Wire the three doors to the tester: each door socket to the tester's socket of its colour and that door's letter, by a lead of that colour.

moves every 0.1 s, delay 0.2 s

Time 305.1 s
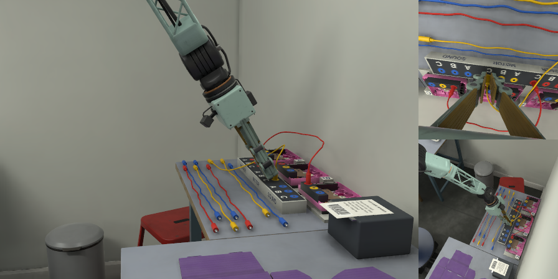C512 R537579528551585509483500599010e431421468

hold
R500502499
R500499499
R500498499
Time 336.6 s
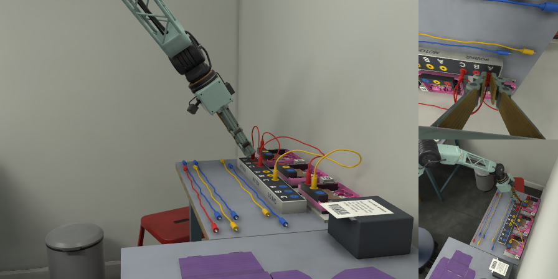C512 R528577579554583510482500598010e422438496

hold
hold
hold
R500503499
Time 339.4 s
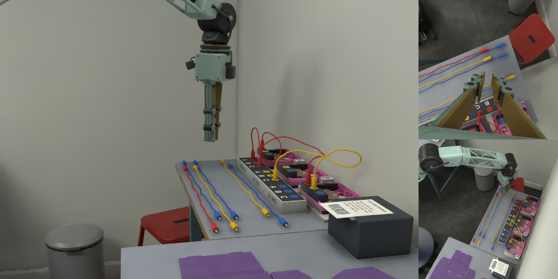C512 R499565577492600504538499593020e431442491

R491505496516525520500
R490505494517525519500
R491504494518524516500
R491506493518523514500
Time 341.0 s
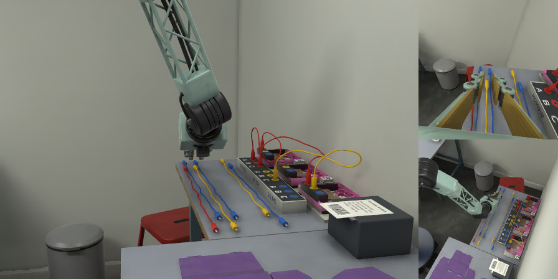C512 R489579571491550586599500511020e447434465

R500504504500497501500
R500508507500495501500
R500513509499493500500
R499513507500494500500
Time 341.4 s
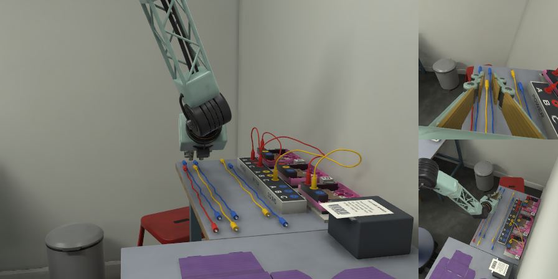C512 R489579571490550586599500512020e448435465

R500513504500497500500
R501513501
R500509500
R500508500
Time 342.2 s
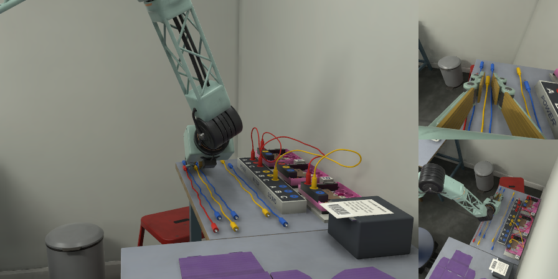C512 R489587574483550585598500520020e453444468

hold
hold
hold
hold
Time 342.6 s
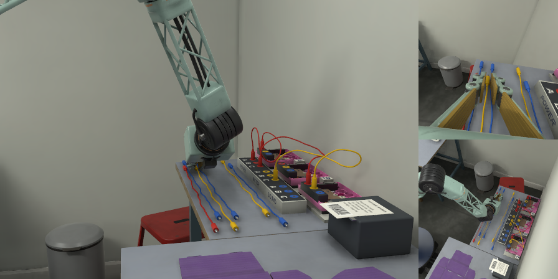C512 R489587574483550585598500520011e453444468

hold
hold
hold
R498498499
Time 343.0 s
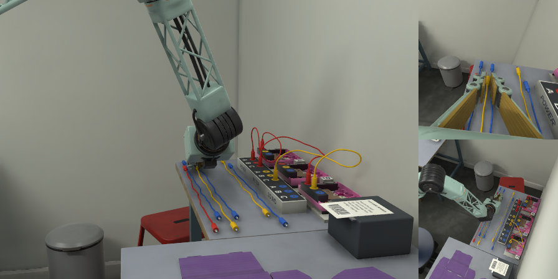C512 R489587574483550585598500520010e453444468

R499492499498499500500
R499482498495497499500
R499473497492495498500
R497468495487491497500
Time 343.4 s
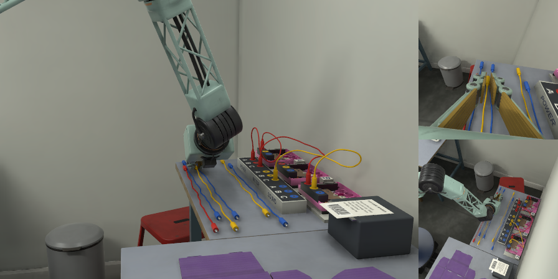C512 R489586574483550585598500520010e452443468

R497467495483489496500
R497468495481488494500
R497469496481487493500
R497471496481487492500
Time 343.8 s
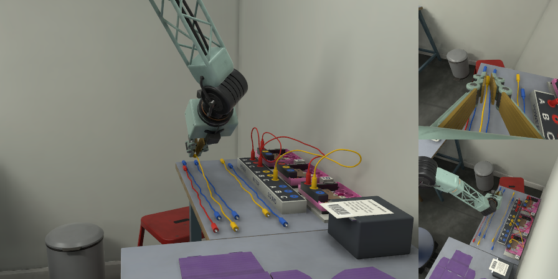C512 R488574572476563574595500530010e445432465

R499473495481486490500
R502474493481484489500
R508476490480482487500
R518482486480479486500
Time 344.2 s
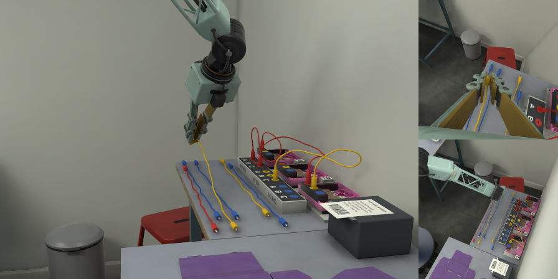C512 R487562570473581551588500547010e435424467

R527487483481476484500
R535493480482475482500
R539496477484474481500
R540496476486473479500
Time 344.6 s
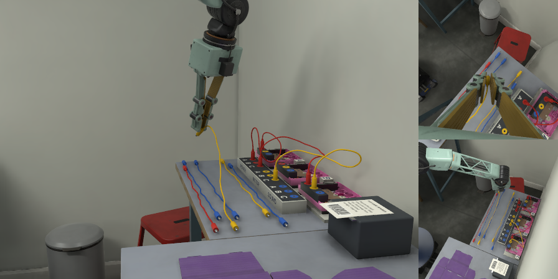C512 R493554564480595521571499570010e431425474

R541497475488473478500
R541497474490474476500
R542498474493474476500
R545500478495474476500
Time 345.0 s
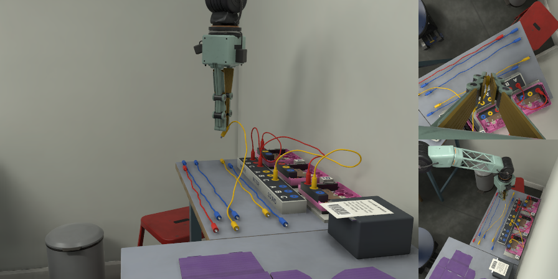C512 R510552554501600500540500592010e429427478

R549503482497476477500
R550510489499478479500
R548516493501481482500
R540523496501486486500
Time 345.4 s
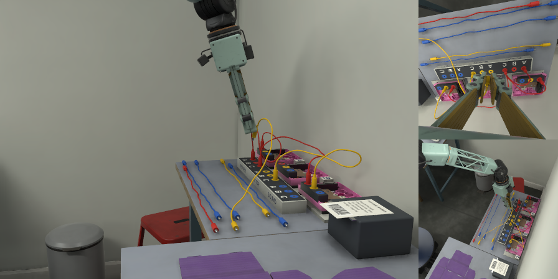C512 R528552545531595498505500600010e425420473

R529526498502490490500
R516523499
R506518499501498497500
R501511500
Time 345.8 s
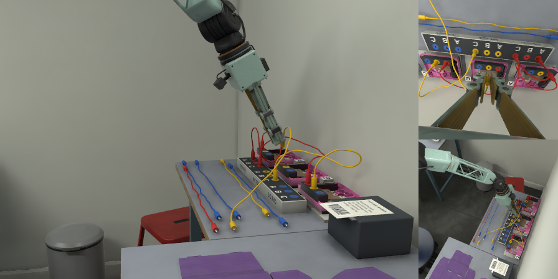C512 R545561543547588507484500599010e430422471

hold
hold
hold
R499504500
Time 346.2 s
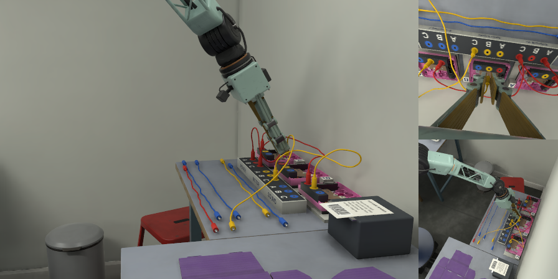C512 R547566543550586509483500598010e432424472

R499509500
R500513500500499500500
R500514500
R500513500
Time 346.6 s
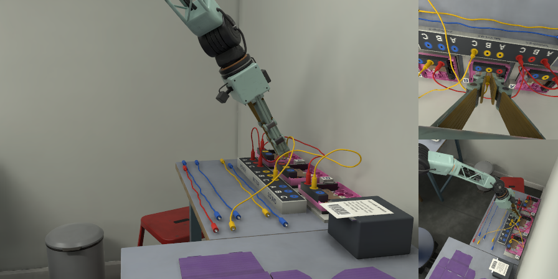C512 R546567543549586509483500598010e432425472

R499511500
R500510500
R499509500
R500510500
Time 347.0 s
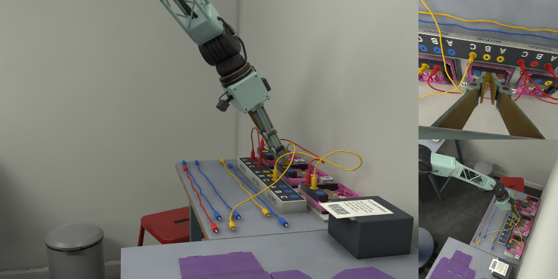C512 R546572543550586509482500598010e434427473

R500510500
hold
hold
hold
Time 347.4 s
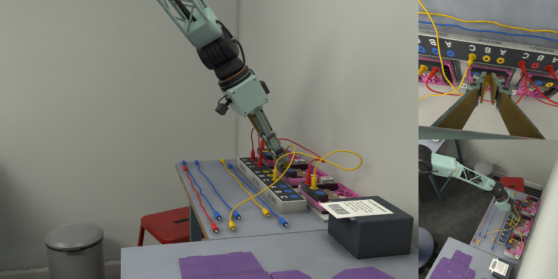C512 R546574543550586509482500598010e434428474

hold
hold
R500502500
R500498500
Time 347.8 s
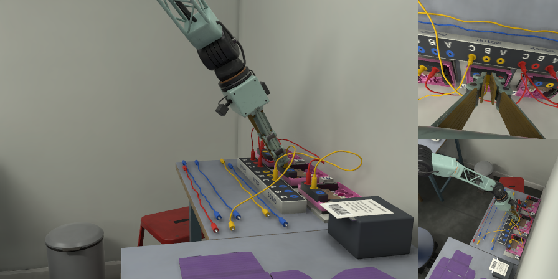C512 R546574543551586509482500598010e434428474

hold
hold
R499498500500500499514
R499498500500500500510
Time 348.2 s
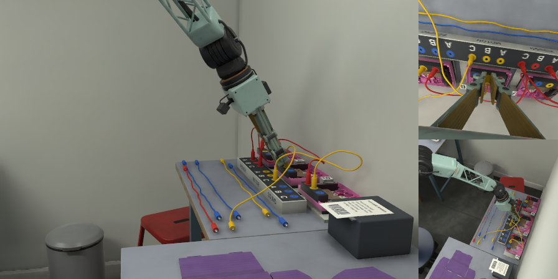C512 R546574543549587509482500598010e435428474

hold
hold
hold
hold
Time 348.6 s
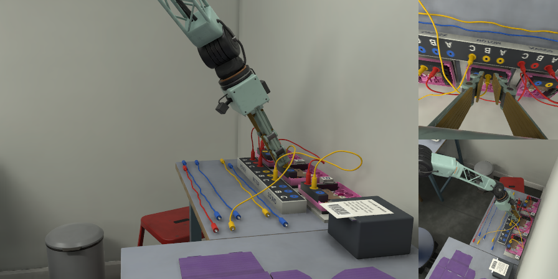C512 R546573543550586509482500598025e434428474

R500499500
R498497500
R496492499
R491484498499500501500
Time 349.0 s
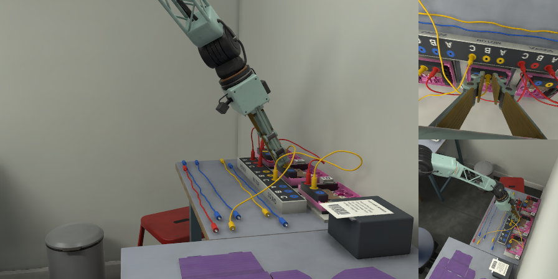C512 R546573543549587509482500598021e434428474

R486476496499500502500
R479469493499498505500
R474467489498497509500
R472472482496494514500
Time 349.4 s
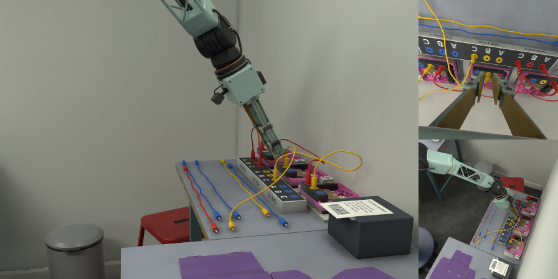C512 R542566542548587509482500598021e431423472

R472479479495491517500
R471485473494488520500
R468490469492485524500
R469494464490483526500
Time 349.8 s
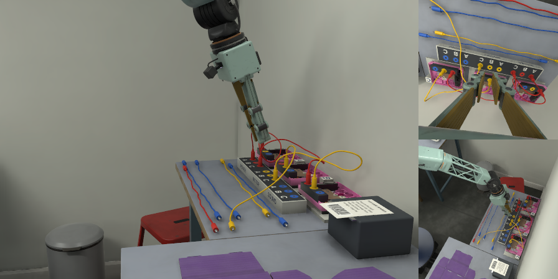C512 R530555534532594508472501596021e426414464

R472500463488481527500
R476504461486479525500
R483509461485478523500
R489513460483477521500
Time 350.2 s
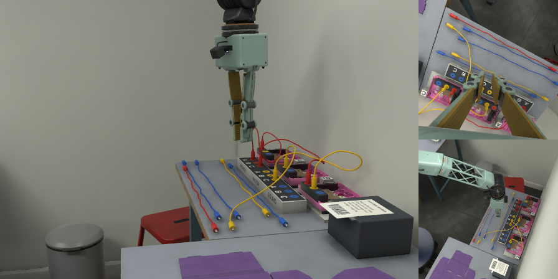C512 R518553520500600499449501586021e431415459

R493516461482476519500
R494518462480476517500
R494519462479476515500
R494520464477475513500
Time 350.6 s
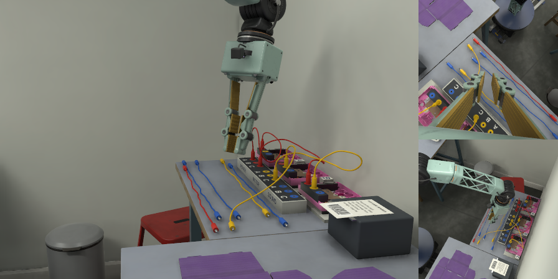C512 R513557504479594475423500564021e442427463

R493520464476475511500
R493521465475475508500
R494524464475474505500
R496525467476475503500
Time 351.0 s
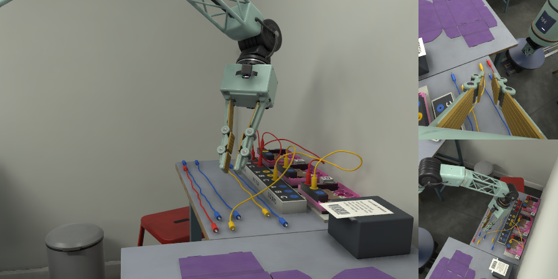C512 R511565489478579443406499535021e447441472

R499525471479477502500
R501522477483481501500
R501517484488486499500
R501511491493492499500
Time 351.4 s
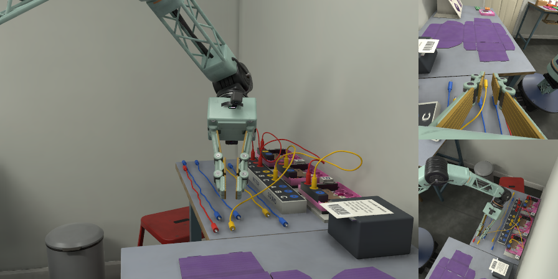C512 R509575476497558418400499503021e445449483

R500505497497496499500
hold
R500500500
hold
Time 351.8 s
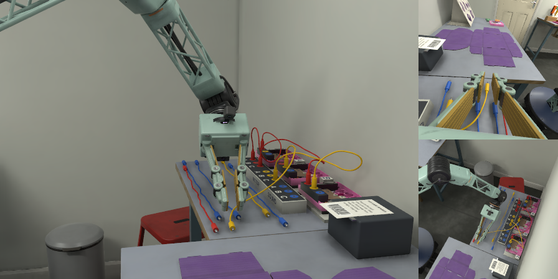C512 R509579472506550414400500493021e443453488

hold
R500506499
R499513499
R499519499
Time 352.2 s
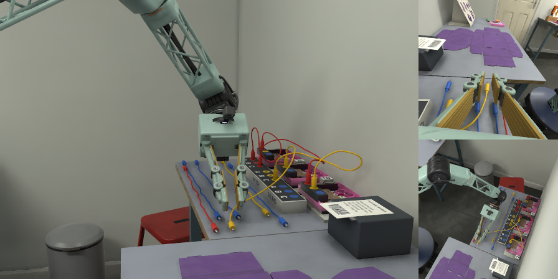C512 R509579472506550414400500493021e443453488

R499519500499500500500
R500515500
R500511500
hold
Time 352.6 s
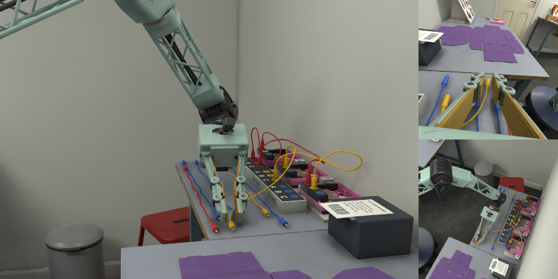C512 R509585472506550413400500493021e445458490

R500501500501500500500
hold
R500500500501500500479
R500500500500500500500
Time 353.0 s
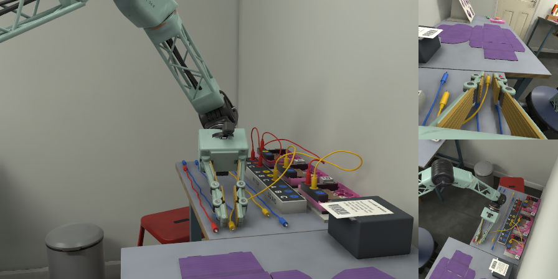C512 R509588472506550413400500493021e445460490

hold
hold
hold
hold
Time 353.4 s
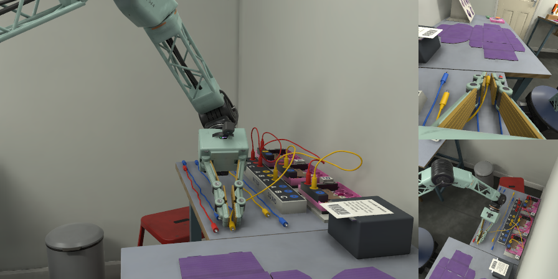C512 R509588472506550413400500493011e445459490

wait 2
R500496501
R499491502501501500500
R499483503504502500500
R499477505508504501500
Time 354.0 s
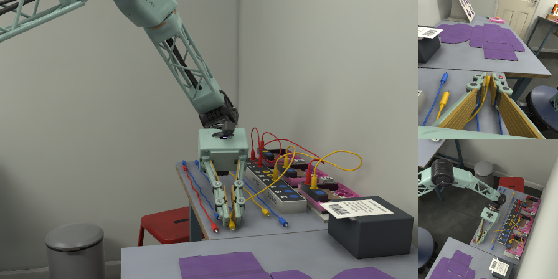C512 R509587472506550413400500493010e445459490

R497471508515507501500
R496468511522511500500
R494467512528513499500
R494468513531515499500
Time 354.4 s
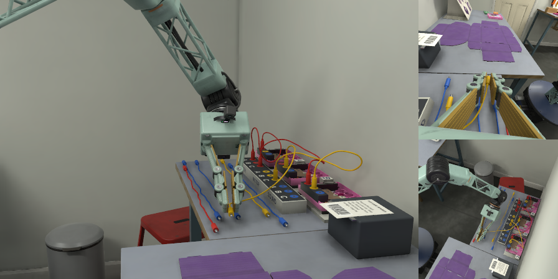C512 R508579474502558419400500498010e443449485

R495470516532516498500
R500473521531518496500
R506478528528521494500
R512482535526523493500
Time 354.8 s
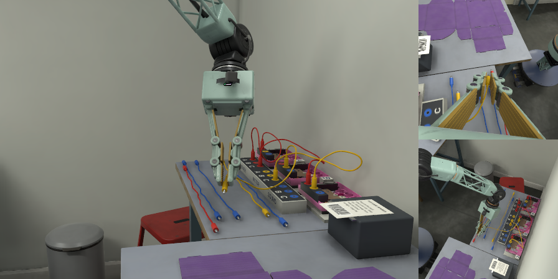C512 R506566480492584447401502517010e437425467

R518486541524524492500
R521488545522525490500
R523489549521526488500
R522490550519526486500
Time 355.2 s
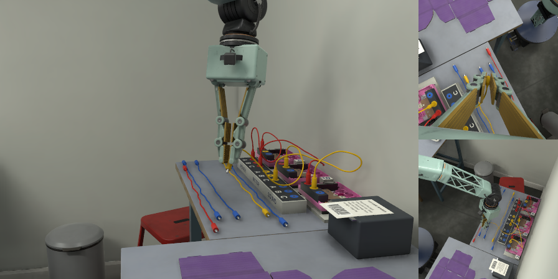C512 R510558493491598481411501546010e434414454

R522490550518526483500
R521492549516525482500
R519495543513523482500
R518501536510520484500
